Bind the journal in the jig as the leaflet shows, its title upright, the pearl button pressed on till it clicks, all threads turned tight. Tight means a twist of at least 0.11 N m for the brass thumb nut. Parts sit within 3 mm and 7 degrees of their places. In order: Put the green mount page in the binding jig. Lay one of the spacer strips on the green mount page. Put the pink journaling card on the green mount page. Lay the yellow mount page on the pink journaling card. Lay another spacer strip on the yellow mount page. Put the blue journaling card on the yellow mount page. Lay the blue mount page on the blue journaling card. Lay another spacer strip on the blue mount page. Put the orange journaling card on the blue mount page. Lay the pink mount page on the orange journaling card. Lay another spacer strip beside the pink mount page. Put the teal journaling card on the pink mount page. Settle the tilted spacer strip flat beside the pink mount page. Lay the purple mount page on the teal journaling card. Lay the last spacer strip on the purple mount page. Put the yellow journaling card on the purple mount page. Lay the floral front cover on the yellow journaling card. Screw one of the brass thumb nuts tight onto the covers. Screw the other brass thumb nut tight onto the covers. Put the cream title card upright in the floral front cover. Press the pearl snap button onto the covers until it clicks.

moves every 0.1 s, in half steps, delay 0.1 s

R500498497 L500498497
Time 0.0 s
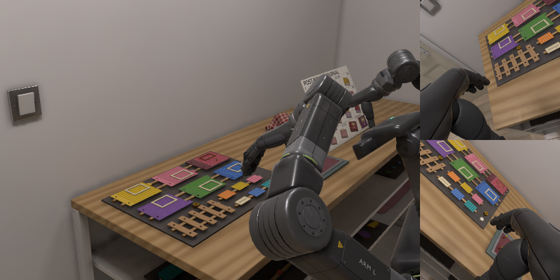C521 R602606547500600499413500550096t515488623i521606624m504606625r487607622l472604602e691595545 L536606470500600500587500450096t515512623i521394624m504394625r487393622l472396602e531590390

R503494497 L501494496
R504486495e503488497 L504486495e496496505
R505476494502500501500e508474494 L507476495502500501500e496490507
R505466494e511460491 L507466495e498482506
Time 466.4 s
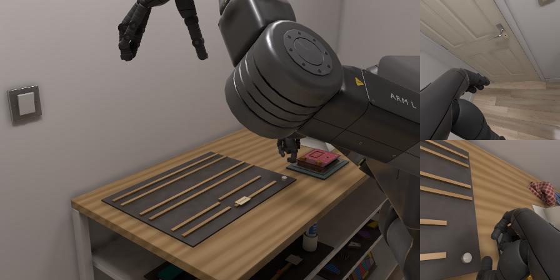C521 R556645579501600500463500593018t517524606i517570607m507544574r490540566l478539559e627630521 L482531424500600500600500492096t515512623i521394624m504394625r487393622l472396602e519528359

R416498429499468502500
R420498422499468502500
R424500417499468502500
R433510415500468500500
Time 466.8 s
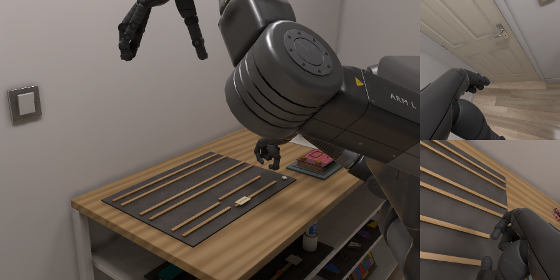C521 R539646563501600500442500582018t517524606i517570607m507544574r490540566l478539559e620632521 L482531424500600500600500492096t515512623i521394624m504394625r487393622l472396602e519528359

R440520413500470500500
R445528414499472502500
R451532420499474502500
R465528437499480502500
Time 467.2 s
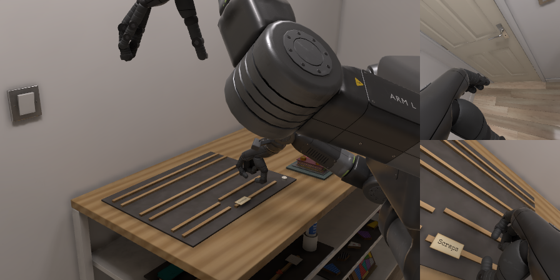C521 R528651546501600500427500568018t517524606i517570607m507544574r490540566l478539559e617634518 L482531424500600500600500492096t515512623i521394624m504394625r487393622l472396602e519528359

R476516458499486502500
R489506479
hold
R501500498500500500500
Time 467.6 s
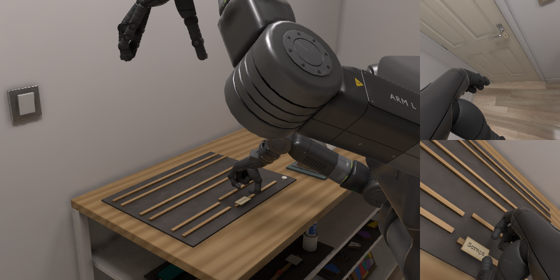C521 R525654540500600500423500563018t517524606i517570607m507544574r490540566l478539559e616635516 L482531424500600500600500492096t515512623i521394624m504394625r487393622l472396602e519528359

hold
hold
R498506496
R495516493
R495524490
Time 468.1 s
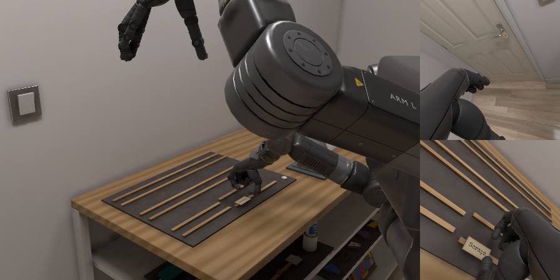C521 R524656540500600500423501563018t517524606i517570607m507544574r490540566l478539559e616635515 L482531424500600500600500492096t515512623i521394624m504394625r487393622l472396602e519528359

R497526492502500501500
R498524496
R500518497
R501510498
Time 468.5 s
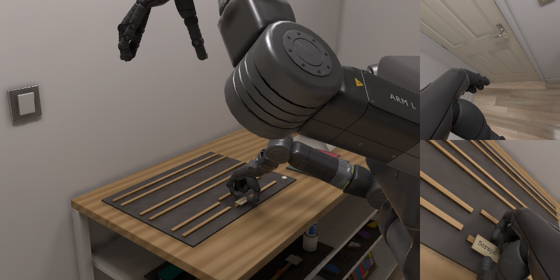C521 R524661539500600500423500563018t517524606i517570607m507544574r490540566l478539559e617635513 L482531424500600500600500492096t515512623i521394624m504394625r487393622l472396602e519528359

hold
hold
Rt500503500i500498500
Rt501508500i501492500
Rt500511500i501488500
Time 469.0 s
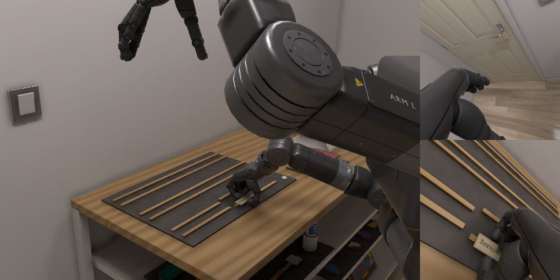C521 R524661539500600500423500563015t517526606i517568607m507544574r490540566l478539559e618635513 L482531424500600500600500492096t515512623i521394624m504394625r487393622l472396602e519528359

Rt500507500i500495500
Rt500500498i500499498m500500499r500500499l501500499
Rt501501497i501498497m500500497r500500497l501500497
hold
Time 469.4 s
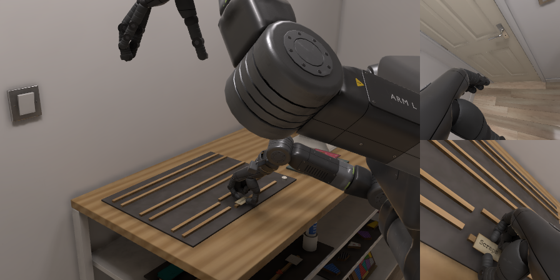C521 R524661539500600500423500563011t517529607i517565608m507544573r490540565l479539559e618635513 L482531424500600500600500492096t515512623i521394624m504394625r487393622l472396602e519528359

R500496500t501504499i501496499m500500497r500500497l501500497
R500492500t500503499m500500497r500500497
R500484500m500500497l500500498
R501476498m500500497r500500497l500500498
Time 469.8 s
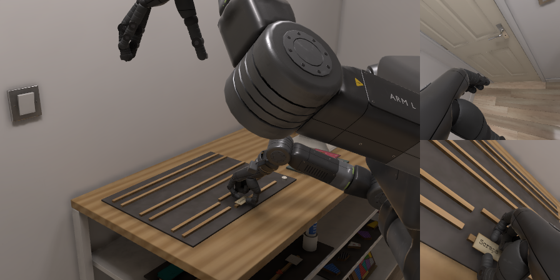C521 R524660539500600500423500563011t518529606i518565608m507544569r490540561l479539555e617635514 L482531424500600500600500492096t515512623i521394624m504394625r487393622l472396602e519528359

R498468499
R498464499m500500497r500501498l500501498e488496516
R500474500
R501488498
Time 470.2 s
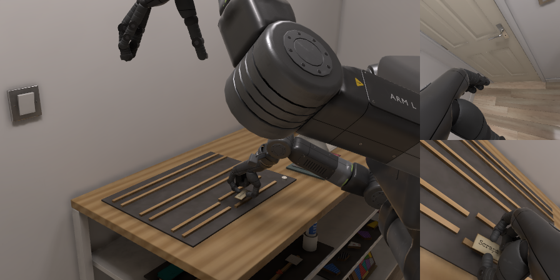C521 R524654539500600500423500563011t518529606i518564608m507544566r490541559l479540553e616635516 L482531424500600500600500492096t515512623i521394624m504394625r487393622l472396602e519528359

Rr500501499l500501499
hold
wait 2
R501500498
hold
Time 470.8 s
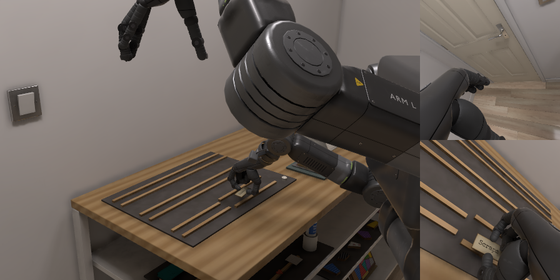C521 R524654539500600500423500563011t518529606i518565608m507544565r490542558l478541552e615635516 L482531424500600500600500492096t515512623i521394624m504394625r487393622l472396602e519528358

hold
hold
R509490514
R520482528499500502500
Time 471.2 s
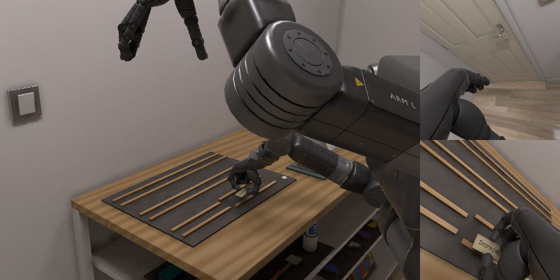C521 R524653540500600500423500563011t518529606i518565608m507544565r490542558l478541552e616635516 L482531424500600500600500492096t515512623i521394624m504394625r487393622l472396602e519528358

R536468553
R549458572497500503500
R560462587496500502500
R564478591496500502500
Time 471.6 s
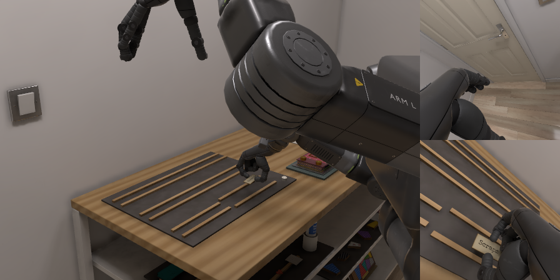C521 R534647554498600498423500563011t518529606i518565608m507544565r490542558l478541552e623630523 L482531424500600500600500492096t515512623i521394624m504394625r487393622l472396602e519528358

R568490592
R573494590497502503500
R574496589
R575498587497502503500
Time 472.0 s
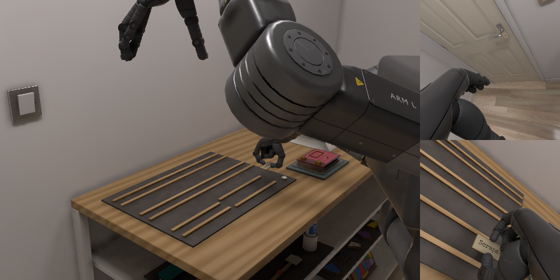C521 R548645573497600496423500564011t518529606i518565608m507544565r490542558l478541552e634624527 L482531424500600500600500492096t515512623i521394624m504394625r487393622l472396602e519528358

R578498587
R579498585499500502500
R581498581499500502500
R582498580497500503500
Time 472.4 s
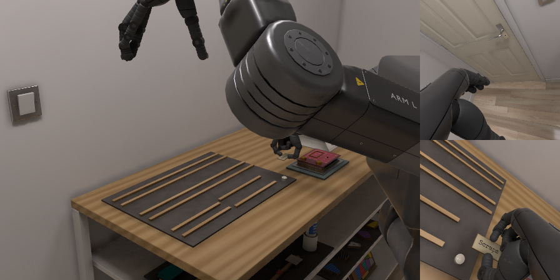C521 R565645591495600494423500564011t518529606i518565608m507544565r490542558l478541552e642618529 L482531424500600500600500492096t515512623i521394624m504394625r487393622l472396602e519528358

R583500578497502503500
R584500577
R587504574499500502500
R585510569497500503500
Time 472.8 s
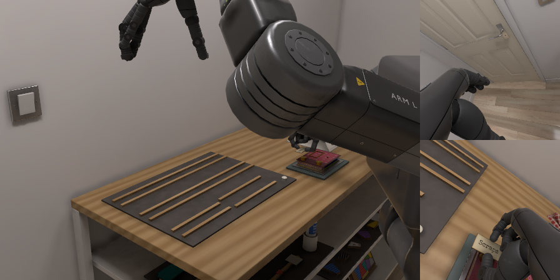C521 R583646608493599492423500564011t518529606i518565608m507544565r490542558l478541552e645613533 L482531424500600500600500492096t515512623i521394624m504394625r487393622l472396602e519528358

R570516556
R552520540
R528526522500500500500
R512528508
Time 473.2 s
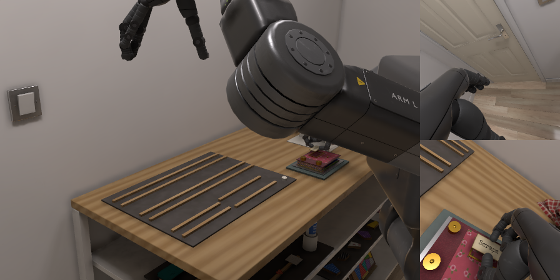C521 R595651618491599490424500564011t518529606i518565608m507544565r490542558l478541552e645610536 L482531424500600500600500492096t515512623i521394624m504394625r487393622l472396602e519528358

R500518500
hold
hold
hold
hold
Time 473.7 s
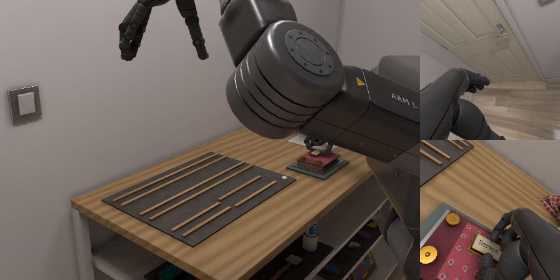C521 R595653618491599490424499564011t518529606i518565608m507544565r490542558l478541552e644611536 L482531424500600500600500492096t515512623i521394624m504394625r487393622l472396602e519528358

hold
R497498497
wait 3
R498500499498500499500
R499504502497502500500
hold
hold
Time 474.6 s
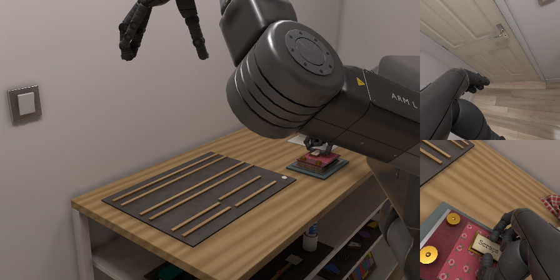C521 R595654618491599489424500565011t518529606i518565608m507544565r490542558l478541552e644611537 L482531424500600500600500492096t515512623i521394624m504394625r487393622l472396602e519528358

hold
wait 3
R500498500501500498500
hold
hold
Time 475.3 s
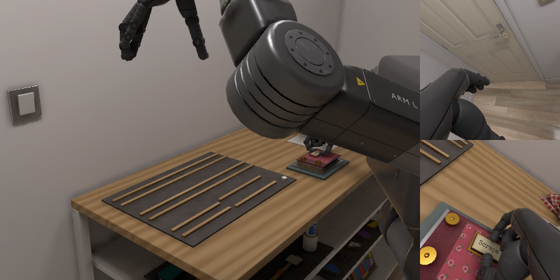C521 R595654618492599490424500565011t518529606i518565608m507544565r490542558l478541552e644611537 L482531424500600500600500492096t515512623i521394624m504394625r487393622l472396602e519528358

hold
Rt500501499i500498499
Rt500501500i500499500
Rt500499500i500501500
Rt500498500i500502500
